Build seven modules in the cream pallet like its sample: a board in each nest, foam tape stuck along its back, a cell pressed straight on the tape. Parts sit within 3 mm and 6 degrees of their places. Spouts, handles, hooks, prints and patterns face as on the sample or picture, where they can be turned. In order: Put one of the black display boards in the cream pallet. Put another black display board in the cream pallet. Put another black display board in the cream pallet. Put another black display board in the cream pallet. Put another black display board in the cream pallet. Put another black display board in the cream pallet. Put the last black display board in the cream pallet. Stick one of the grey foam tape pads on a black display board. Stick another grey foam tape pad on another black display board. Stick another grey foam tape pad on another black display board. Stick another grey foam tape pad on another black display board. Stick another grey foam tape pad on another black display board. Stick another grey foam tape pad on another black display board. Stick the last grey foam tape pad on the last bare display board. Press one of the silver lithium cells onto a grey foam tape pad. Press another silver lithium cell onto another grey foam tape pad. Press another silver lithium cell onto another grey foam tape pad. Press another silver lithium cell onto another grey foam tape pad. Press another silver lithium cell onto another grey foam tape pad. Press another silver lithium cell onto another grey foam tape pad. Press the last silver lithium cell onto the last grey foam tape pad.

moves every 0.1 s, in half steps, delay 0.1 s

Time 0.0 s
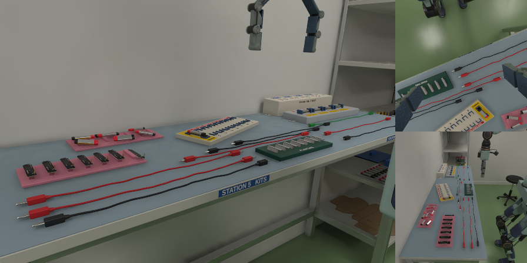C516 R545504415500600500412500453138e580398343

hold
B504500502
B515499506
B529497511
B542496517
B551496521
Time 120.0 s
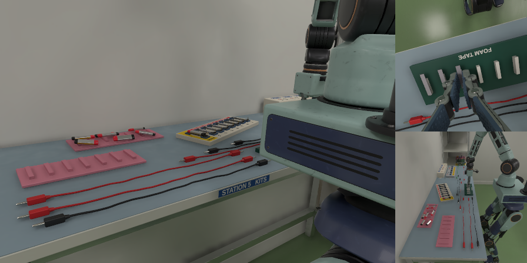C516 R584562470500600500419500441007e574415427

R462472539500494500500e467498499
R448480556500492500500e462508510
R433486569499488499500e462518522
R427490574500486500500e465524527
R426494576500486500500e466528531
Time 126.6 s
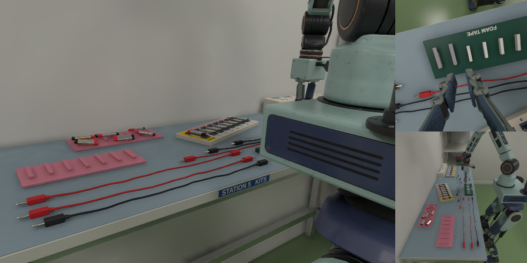C516 R588555477500600501420500440020e575414425

R522516483
R508514491
R501508499
hold
hold
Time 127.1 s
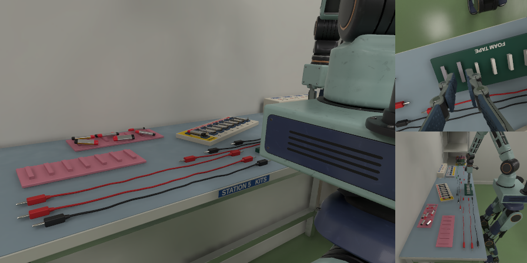C516 R591557474500600500419500441020e577415426

R500506500
R500512500
R500520500
R500524500
R499522501
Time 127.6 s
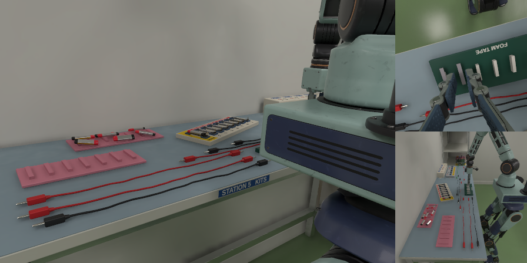C516 R591561474500600500419500441020e578417429

R500516500
R500510500
R500506500
hold
hold
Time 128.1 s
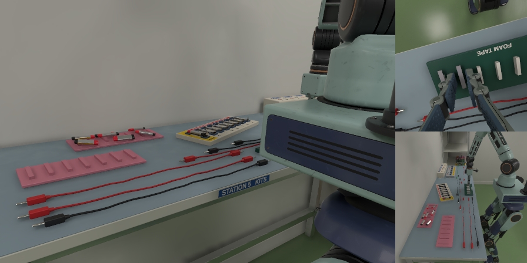C516 R591564475500600500419500441020e578419431

R500500500500500500487
hold
hold
hold
hold
hold
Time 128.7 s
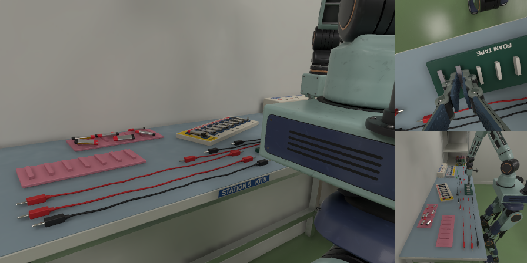C516 R591564475500600500419500441007e578419431

hold
R500492500
R499484501
R490474510500498500500
R478468523
R459472541499494501500
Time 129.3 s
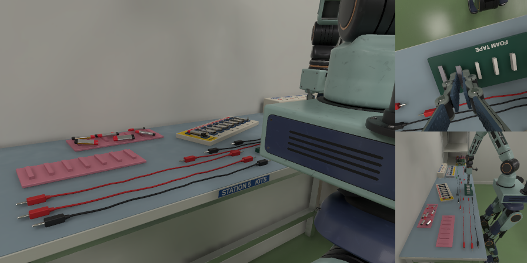C516 R588558478500600500420500440007e576416428

R445480559499492501500
R433486571500488500500
R424490577500486500500
R423494579500486500500
R425496580500484500500
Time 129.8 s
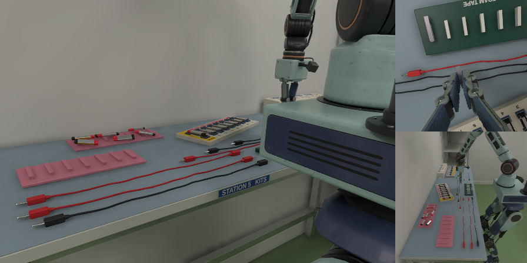C516 R571555496500600499427500432007e567422435

R425498580501484501500
R423500581501484501500
R423504581503486500500
R426506579503486500500
R433506571501488501500
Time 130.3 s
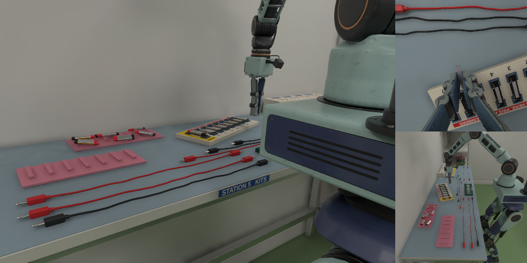C516 R549555520500600499438500421007e558436446

R441508563501490501500
R452512551501492501500
R464514540503494500500
R480514523503496500500
R492514509
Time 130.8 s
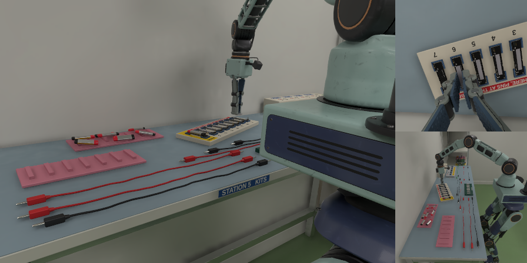C516 R539559531501600500443500418007e553450453

R499508501
hold
R500500500
hold
R500502500
R500508500
